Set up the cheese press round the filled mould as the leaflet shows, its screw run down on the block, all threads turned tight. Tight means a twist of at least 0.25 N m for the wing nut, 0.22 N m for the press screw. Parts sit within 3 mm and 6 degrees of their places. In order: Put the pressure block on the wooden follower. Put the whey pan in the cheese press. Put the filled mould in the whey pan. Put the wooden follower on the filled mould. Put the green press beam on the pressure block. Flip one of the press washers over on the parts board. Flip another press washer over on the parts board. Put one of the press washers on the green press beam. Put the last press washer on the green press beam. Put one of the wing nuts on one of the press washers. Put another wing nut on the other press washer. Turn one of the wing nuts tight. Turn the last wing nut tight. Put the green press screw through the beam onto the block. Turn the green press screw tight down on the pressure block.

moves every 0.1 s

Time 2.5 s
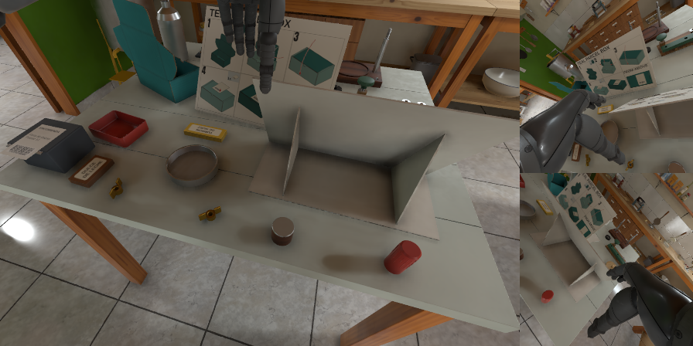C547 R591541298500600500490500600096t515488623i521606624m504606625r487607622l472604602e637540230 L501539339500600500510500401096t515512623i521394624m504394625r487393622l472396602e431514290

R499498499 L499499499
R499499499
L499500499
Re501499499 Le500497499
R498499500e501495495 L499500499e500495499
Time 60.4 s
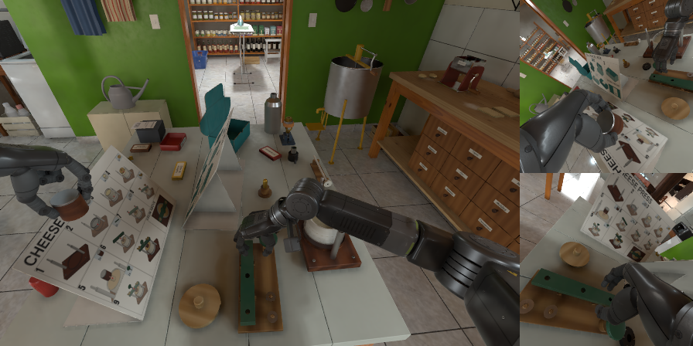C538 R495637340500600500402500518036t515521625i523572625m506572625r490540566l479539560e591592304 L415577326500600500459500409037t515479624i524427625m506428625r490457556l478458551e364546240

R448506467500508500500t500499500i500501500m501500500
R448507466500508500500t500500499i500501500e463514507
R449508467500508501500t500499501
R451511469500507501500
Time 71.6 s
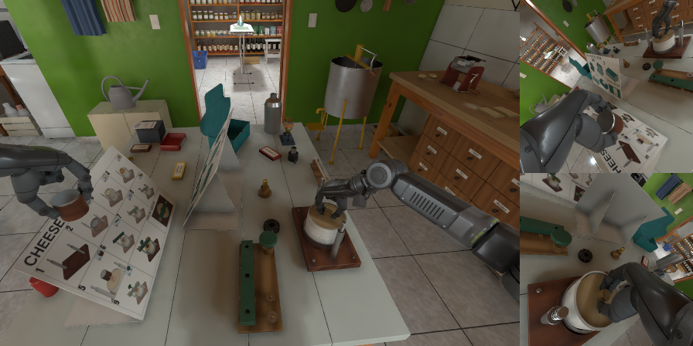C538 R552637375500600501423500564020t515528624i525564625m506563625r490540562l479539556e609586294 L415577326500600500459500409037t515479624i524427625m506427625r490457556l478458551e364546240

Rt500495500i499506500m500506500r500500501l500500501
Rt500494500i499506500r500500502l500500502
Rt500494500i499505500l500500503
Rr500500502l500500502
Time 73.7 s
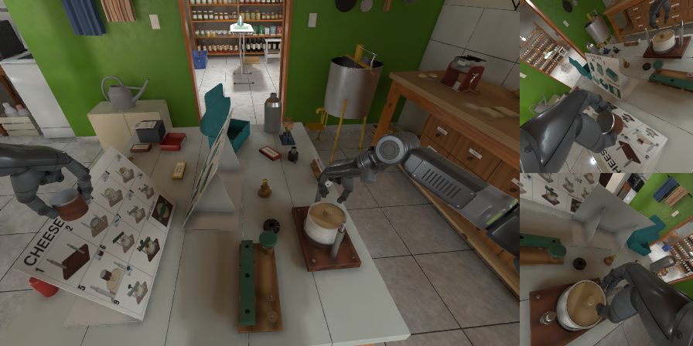C538 R552619375500600500423500564029t515525625i524569626m506569625r490540566l479539559e611579295 L415577326500600500459500409036t514479624i524427625m506427625r490457556l478458551e364546240

hold
Lt502484496
B500500499
B501497491
B502491475
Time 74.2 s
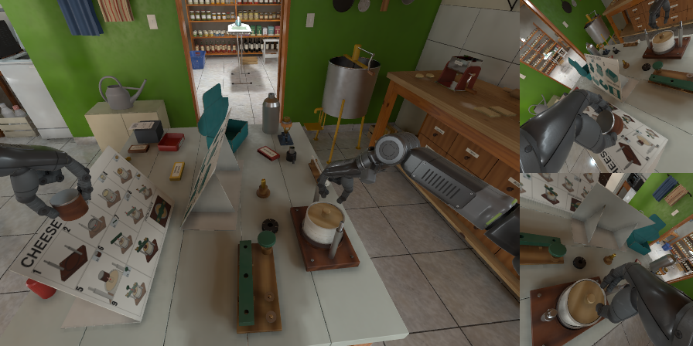C538 R553619375500600500423500564029t515525625i524569626m506569625r490540566l479539559e611579296 L415577326500600500459500409036t515479624i524427625m506427625r490457556l478458551e365546239

R502499500 B503484457
B504479443
B504476434
B505475430
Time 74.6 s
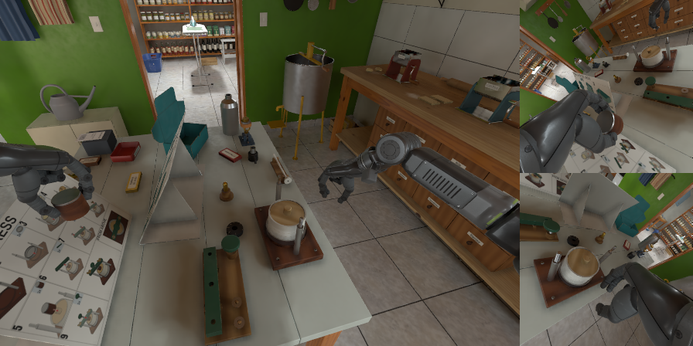C538 R553619375500600500423500564029t515525625i524569626m506569625r490540566l479539559e611579295 L415577326500600500459500409036t515479624i524427625m506427625r490457556l478458551e365546240

B504476432
B504479440
B503483453
B502489468
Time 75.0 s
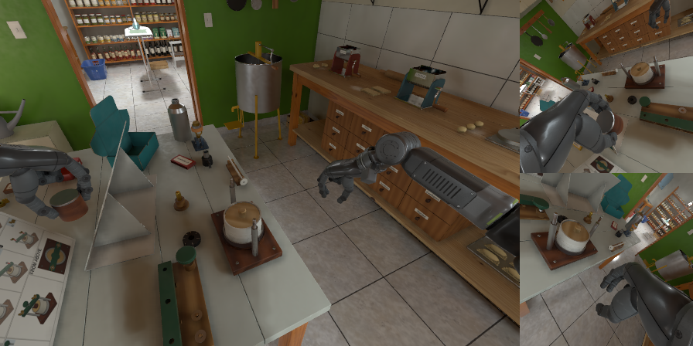C538 R552619375500600500423500564029t515525625i524569626m506569625r490540566l479539559e609579296 L414576326500600500459500409036t515479624i524427625m506427625r490457556l478458551e363546237

Lt503484497
hold
hold
hold
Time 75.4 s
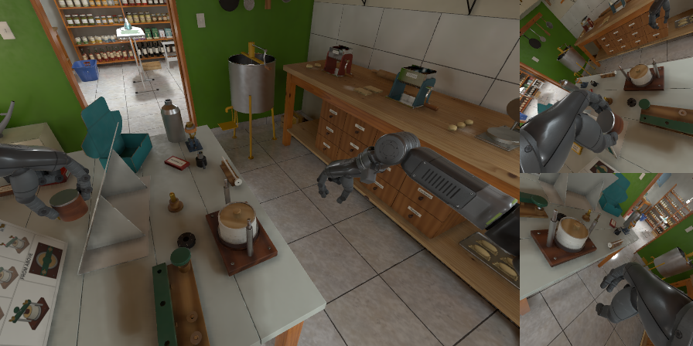C538 R552619375500600500423500564029t515525625i524569626m506569625r490540566l479539559e611579295 L414577326500600500459500409037t516479624i524427625m506428625r490457556l478458551e364546240

hold
hold
hold
hold
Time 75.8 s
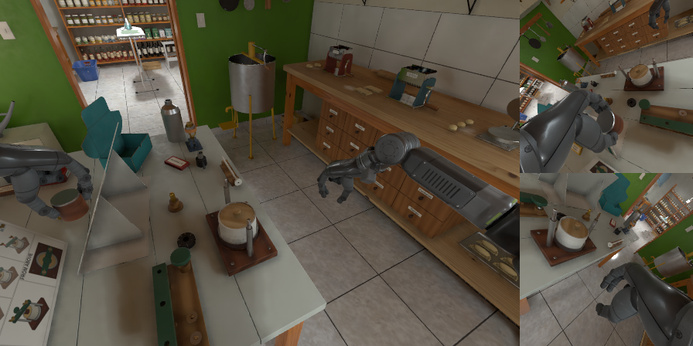C538 R552619375500600500423500564029t515525625i524569626m506569625r490540566l479539559e611579295 L415577326500600500459500409037t516479624i524427625m506428625r490457556l478458551e364546240

hold
R500498498 L501500500
R503492491 L508504504
R507484483 L518509511t500484497
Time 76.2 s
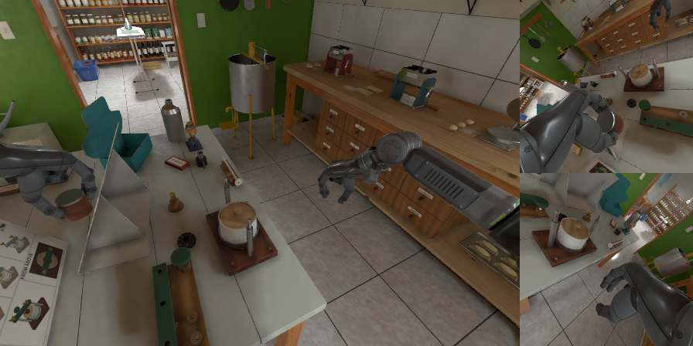C538 R553617373500600500423500564029t515525625i524569626m506569625r490540566l479539559e612578295 L417578328500600500459500409037t516479624i524427625m506428625r490457556l478458551e365546241

R511473472501500500500 L530516519500499500500
R514465463 L540521527
R516460458 L545525530501498500500
R516458456 L547526531501498500500e521491549
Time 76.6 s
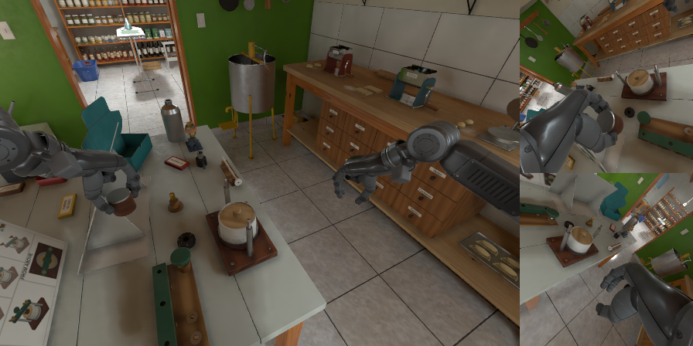C538 R558604359500600501423499564029t515525625i524569626m506569625r490540566l479539559e621573285 L432587339500600500461500408037t515479624i524427625m506428625r490457556l478458551e369543256

R515458456 L547526532501498500500e525493550
R514460458 L547526533501498500500e530495551
R512469467 L546527533501498500500
R508478477 L546527533501498500500
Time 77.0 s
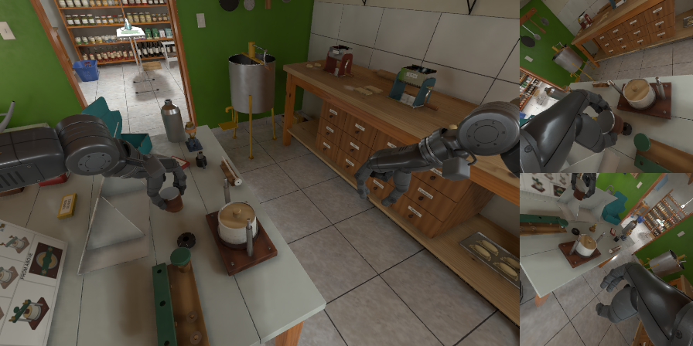C538 R563591345500600501423499564029t515525625i524569626m506569625r490540566l479539559e629565273 L448597351500600500463500407037t515479624i524427625m506428625r490457556l478458551e380541276

R504488488 L546527533501498500500
L546526533501498499500
L545526532501498500500e546511539
L544528532501498500500e549513536
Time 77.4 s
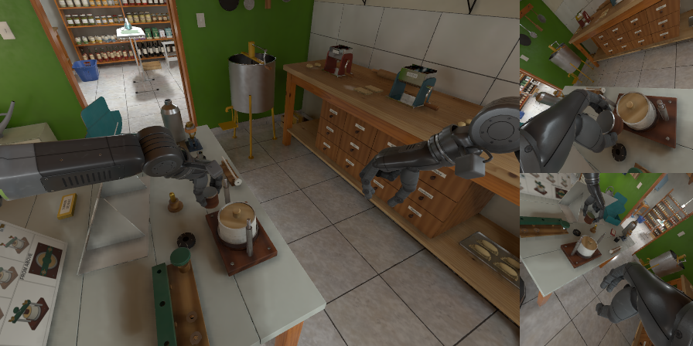C538 R564588342500600501423500564029t515525625i524569626m506569625r490540566l479539559e630563271 L470610365499600499465499406037t515479624i524427625m506428625r490457556l478458551e397545293

L542531530501498500500
L536534525
L523530517
L510524508501499500500
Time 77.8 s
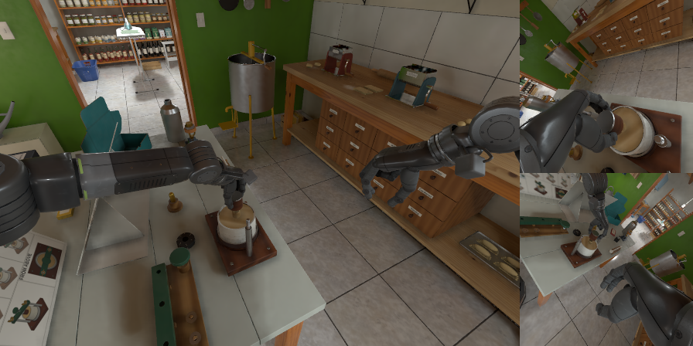C538 R564588342500600500423500564029t515525625i524569626m506569625r490540566l479539559e630563271 L482623374499600499467499406037t515479624i524427625m506428625r490457556l478458551e413553303

L501513502
hold
hold
hold
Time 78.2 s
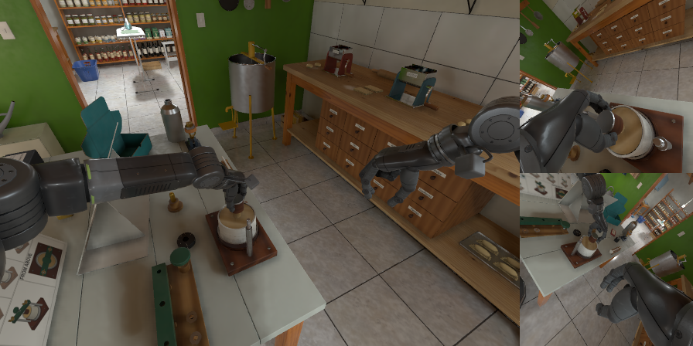C538 R564588342500600501423500564029t515525625i524569626m506569625r490540566l479539559e630563271 L483625375500600500467500405037t515479624i524427625m506428625r490457556l478458551e415556304

hold
hold
hold
R497498498 L498498499
hold
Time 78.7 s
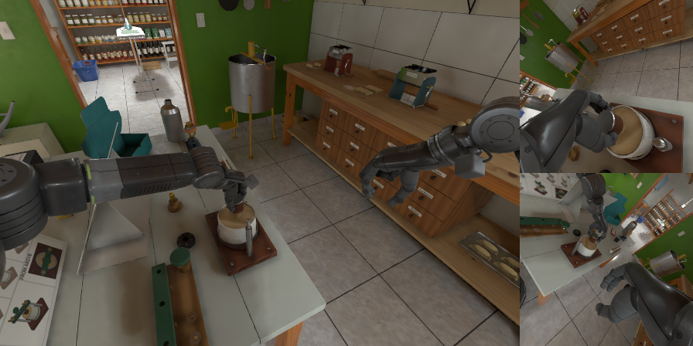C538 R564588342500600500423500564029t515525625i524569626m506569625r490540566l479539559e630563271 L482625375499600500467500405037t515479624i524427625m506428625r490457556l478458551e414556304

R498498499 Lt502484496i498509498
hold
hold
L499499499
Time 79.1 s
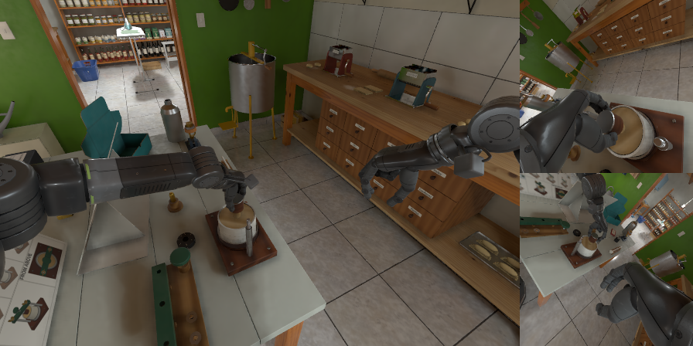C538 R564588342500600500423500564029t515525625i524569626m506569625r490540566l479539559e630563271 L482625375499600500467500405037t515479624i523427625m506428625r490457556l478458551e414555304

L499500499
L499502499501500499500
L499504499
L499505499
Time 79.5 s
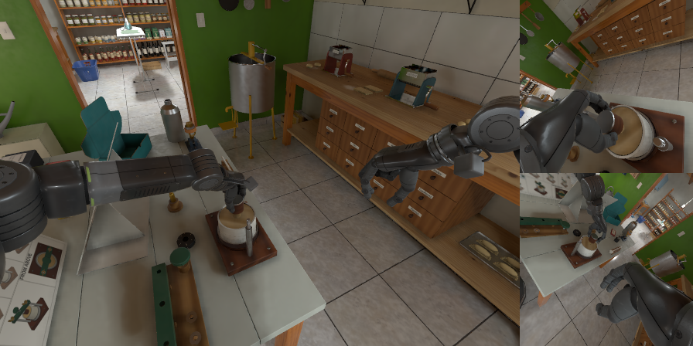C538 R564588342500600500423500564029t515525625i524569626m506569625r490540566l479539559e630563271 L482627375500600501467501405037t515479624i523427625m506428625r490457556l478458551e414556304

L499505499
L499505499
L499505498
L499505498e504500502
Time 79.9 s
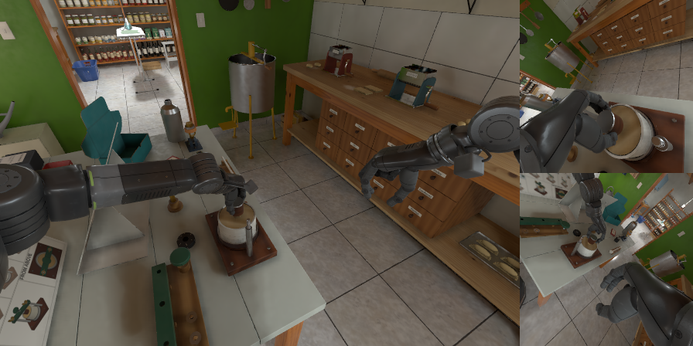C538 R564588342500600500423500564029t515525625i524569626m506569625r490540566l479539559e630563271 L482629375500600501467501405037t515479624i523427625m506428625r490457556l478458551e414558304

L499505499
L499504500
L500505499
L500505499
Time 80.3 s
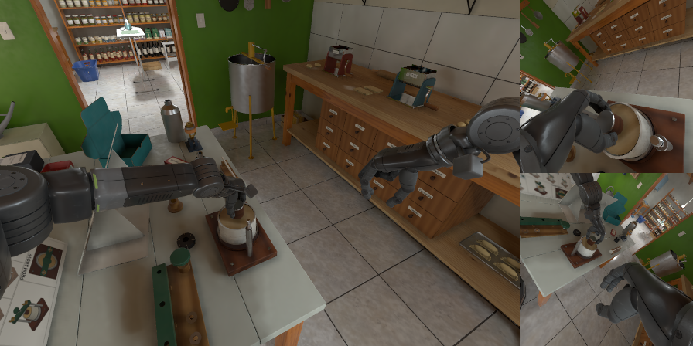C538 R564588342500600500423500564029t515525625i524569626m506569625r490540566l479539559e630563271 L482632375500600501467501405037t515479624i523427625m506428625r490457556l478458551e415559304

L500505499
L499503499
hold
L499499499
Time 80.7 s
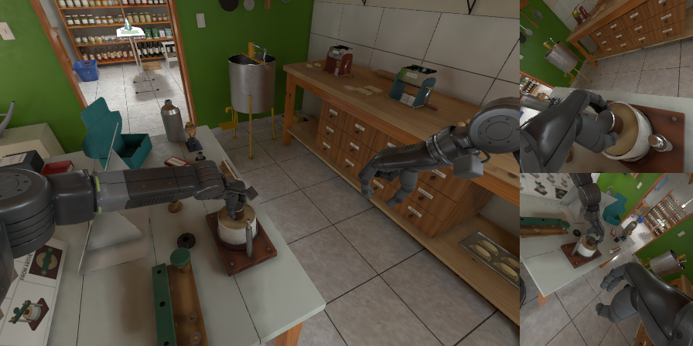C538 R564588342500600500423500564029t515525625i524569626m506569625r490540566l479539559e630563271 L482633375500600501467501405037t515479624i523427625m506428625r490457556l478458551e415560304

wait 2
L499499499t501489498i499506499m501504499
Lt500497500i500502500m500501500
Lt500501500i500499500m500499500
Lt500501500i500499500m500499500
Lt500501500i500498500m500498500
Lt500502500i500498500m500497500
Lt500503500i500497500m500497500
hold
Lt500502500r500501502l500500502
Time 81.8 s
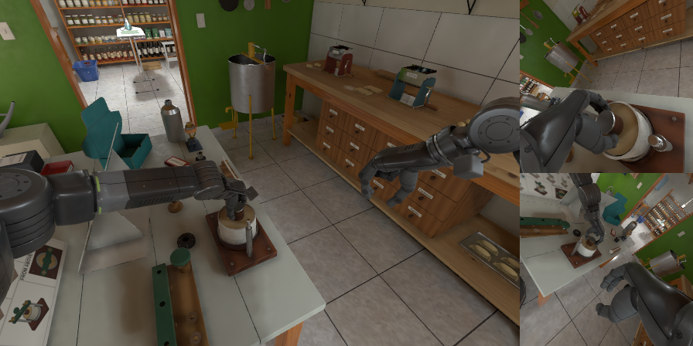C538 R564588342500600500423500564029t515525625i524569626m506569625r490540566l479539559e630563271 L482633375500600501467501405046t515483624i524423625m506423625r490457556l478458551e415560304

Li500499500m500499500r500502506l501502505
Lr500501505l501503506
Lr500503504l500501503
Lr500502504l500500502
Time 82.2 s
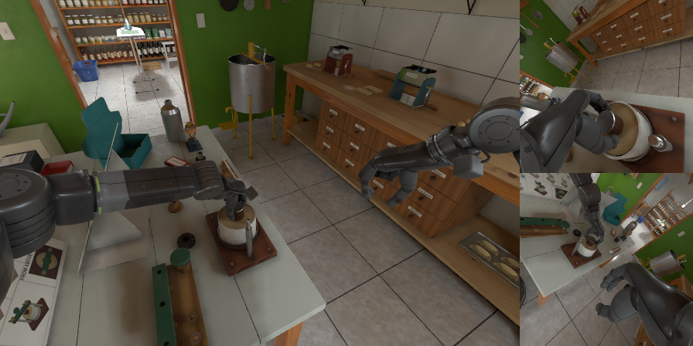C538 R564588342500600500423500564029t515525625i524569626m506569625r490540566l479539559e630563271 L482633375500600501467501405047t515484624i524422625m506422625r490459561l479460556e415560304

Lm501499500l500500502
hold
Lr500499502
L499494499l500500501
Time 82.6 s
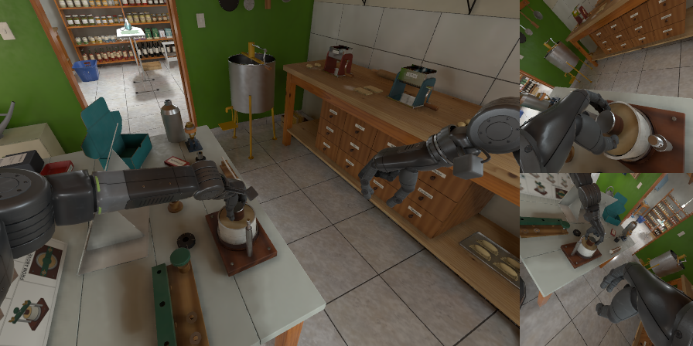C538 R564588342500600500423500564029t515525625i524569626m506569625r490540566l479539559e630563271 L482633375500600501467501405048t515484624i524422625m507421625r490460565l478460558e415560304

L499486499499500500500
L498477497
L496473493500503500500l501501501
L486477481500507500500
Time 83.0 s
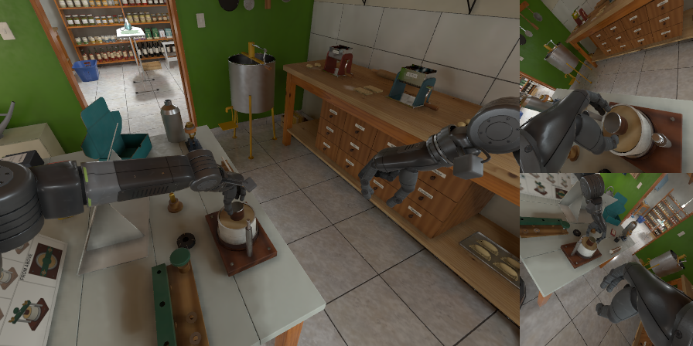C538 R564588342500600500423500564029t515525625i524569626m506569625r490540566l479539559e630563271 L481625373500600500465500406048t515484624i524422625m507421625r490460566l479461559e413556303

L474486466500511500500e461486481
L466498454500515500500
R498498498 L463505449500517500500
L462511448499519500500
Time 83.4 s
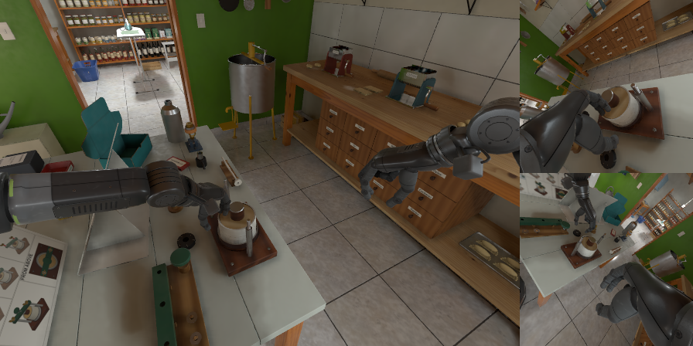C538 R564588342500600500423500564029t515525625i524569626m506569625r490540566l479539559e630563271 L468624356500600501447501415048t515484624i524422625m507421625r490460566l479461560e396553294

L463511449499520500500
L464513449499520500500e461500461
L464514449499520500500e464500459
L464518449499520500500e468504458
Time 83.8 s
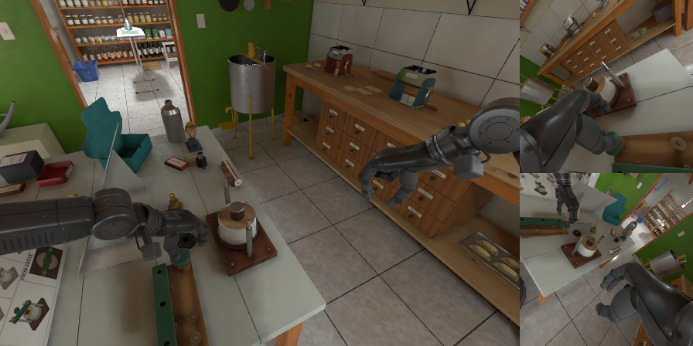C538 R564588342500600500423500564029t515525625i524569626m506569625r490540566l479539559e630563271 L454630336500600501426500433048t515484624i524422625m507421625r490460566l479461560e380553278

L464522450499520500500e472509458
L468528455499518500500e478512463
L472535461499516500500e485514472
L480535472499513500500
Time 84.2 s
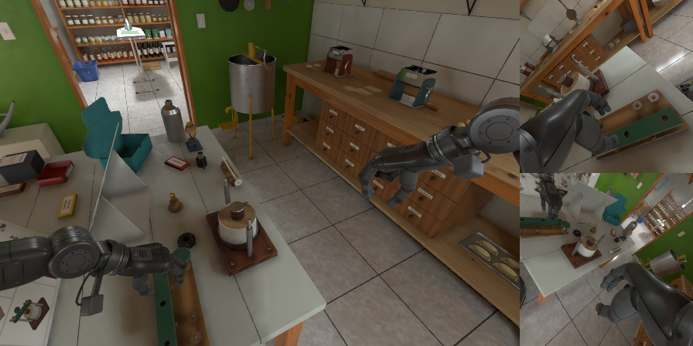C538 R564588342500600501423500564029t515525625i524569626m506569625r490540566l479539559e631563272 L442641319500600500412500453048t515484624i524422625m507421625r490460566l479461560e371557263

L489529485500510500500
L496519495500506500500
L499509499
hold
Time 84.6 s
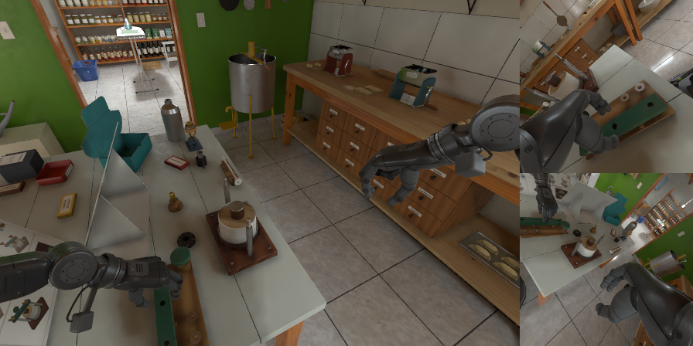C538 R564587342500600500423500564029t515525625i524569626m506569625r490540566l479539559e630563272 L440648317500600500409500459048t515484624i524422625m507421625r490460566l479461560e370561262

hold
L500501499
L499509500
L498518502
L498522502
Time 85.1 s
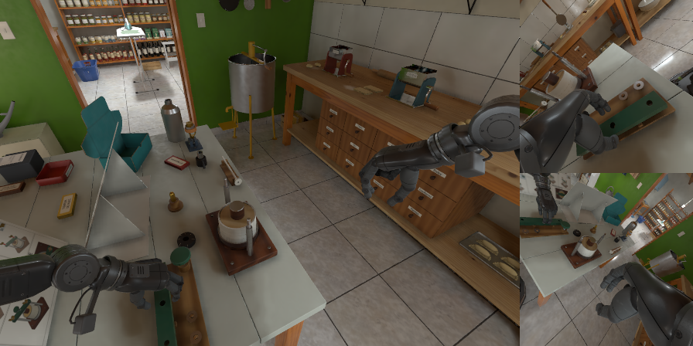C538 R564587342500600501423500564029t515525625i524569626m506569625r490540566l479539559e630563272 L440652317500600500409500459048t515484624i524422625m507421625r490460566l479461560e371563263

L499521500
L499513499
L499505500
L500500500
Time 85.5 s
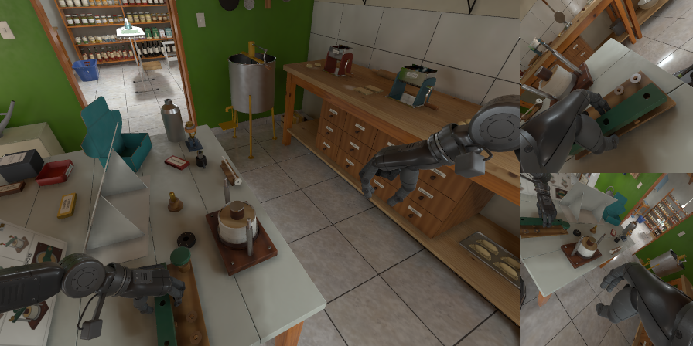C538 R564587342500600500423500564029t515525625i524569626m506569625r490540566l479539559e630563272 L440658317500600500409500459048t515484624i524422625m507421625r490460566l479461560e372566264

Lt500497500i500503500m500502500
Lt500492500i500508500m500508500
Lt500488500i500512500m500512500
Lt500493500i500504500m500508500
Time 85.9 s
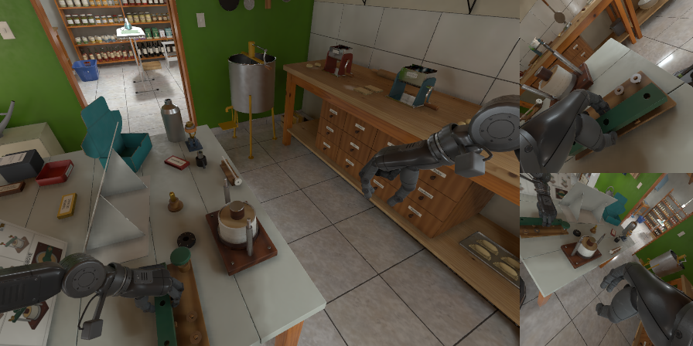C538 R564587342500600500423500564029t515525625i524569626m506569625r490540566l479539559e630563272 L440658317500600500409500459033t515477625i524430626m507429625r490460566l479461560e372566264

Lt501495499i500502499m500501499l500500499
Lt501486496i499506498m499504498r500500497l500500498
Lt502476493i498511497m499509496l500500497
Li498512497r500500497
Lt502476493i499514497m500512496r500500497l501499497
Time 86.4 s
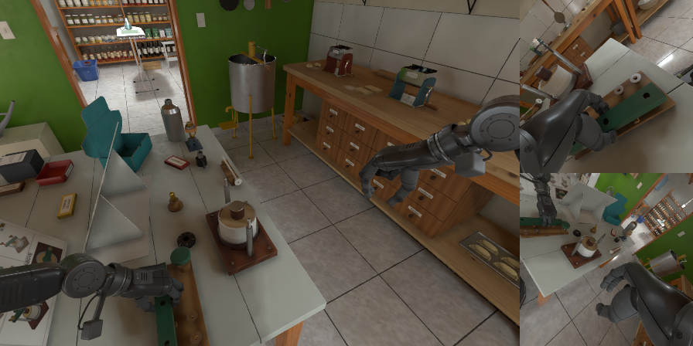C538 R564587342500600500423500564029t515525625i524569626m506569625r490540566l479539559e630563272 L440658317500600500409500459031t515475624i523430625m506429624r490460563l479461557e372566264

Li499514497r500500497
Lr500500497l501499498
Lm499511497r500500497l500500498
hold
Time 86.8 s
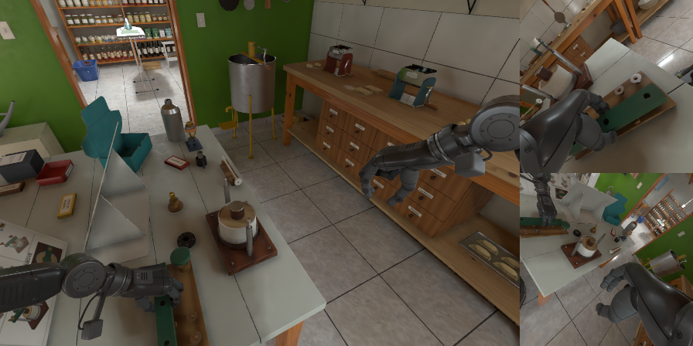C538 R564587342500600500423500564029t515525625i524569626m506569625r490540566l479539559e630563272 L440658317500600500409500459031t515476624i524431625m507430625r491460560l479460554e372566264

Lr500499498l500500498
hold
hold
Lr499499499l500499499
hold
L500499500
Lr500499499l500499499
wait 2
L500489500
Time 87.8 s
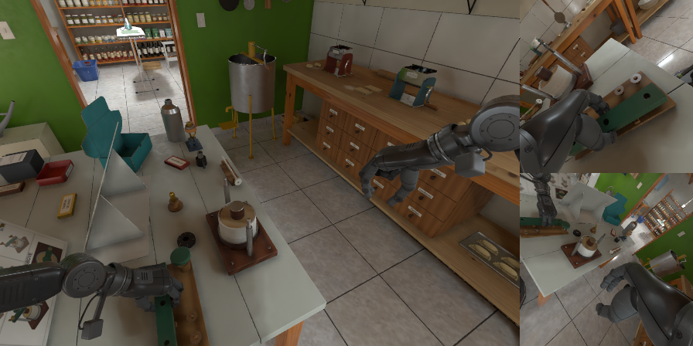C538 R564587342500600501423500564029t515525625i524569626m506569625r490540566l479539559e630563272 L440658317500600500409500459031t515476624i524431625m506430625r490458556l478458551e372566265

L501477500e497488496
L503460504501500499500e495481493
L506447508e496479494
L513441516e501477504
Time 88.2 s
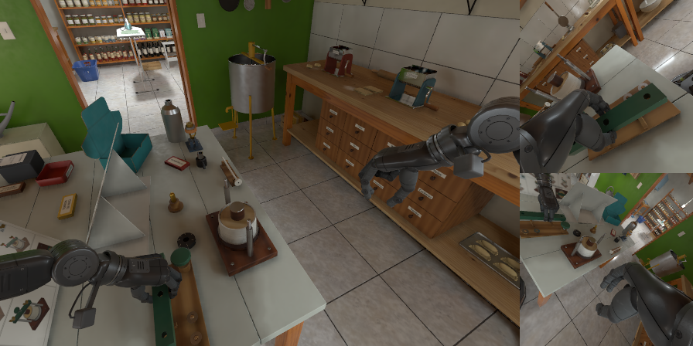C538 R564588342500600500423500564029t515525625i524569626m506569625r490540566l479539559e631563271 L441645319501600501409501459031t515476624i524431625m506430625r490458556l478458551e370560262

L519443524
L526450532499499500500
L529457539
L533466543500499500500
